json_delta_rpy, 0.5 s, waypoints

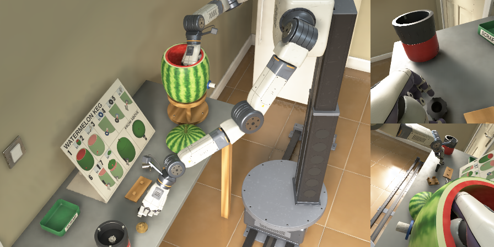R 427 31 232, -31 7 -95, 43 90 -7, 0, tips 6 37 123, 18 51 125, 6 45 63, -10 43 56, -21 42 51. L 627 566 21, 40 -12 -91, -30 -95 0, 28, tips 15 -17 124, 15 -76 125, 6 -43 74, -10 -40 66, -22 -39 60. Base. Camera 323 1679 1593, 8 -71 -70, -100 -6 -5

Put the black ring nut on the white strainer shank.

{"right": {"position": {"x": -0.1, "y": -0.3, "z": -0.7}, "rotation": {"roll": -0.1, "pitch": -0.2, "yaw": 0.1}, "thumb": {"thumb_x": 4.2, "thumb_y": 17.7, "thumb_z": -6.5}, "index": {"index_x": 2.0, "index_y": -15.0, "index_z": -6.4}, "middle": {"middle_x": -0.1, "middle_y": -0.5, "middle_z": 0.3}, "ring": {"ring_x": -0.5, "ring_y": -0.5, "ring_z": -0.3}, "little": {"little_x": 0.4, "little_y": 0.0, "little_z": 0.2}}, "left": {"position": {"x": -0.4, "y": 0.9, "z": -9.3}, "thumb": {"thumb_x": -0.7, "thumb_y": 0.3, "thumb_z": 0.0}, "middle": {"middle_x": 0.0, "middle_y": 0.0, "middle_z": -0.6}, "ring": {"ring_x": 0.0, "ring_y": 0.0, "ring_z": 0.1}, "little": {"little_x": 0.5, "little_y": 0.0, "little_z": -0.7}}, "base": {"forward": 0.0, "left": 0.1, "turn_left": 0.0}}
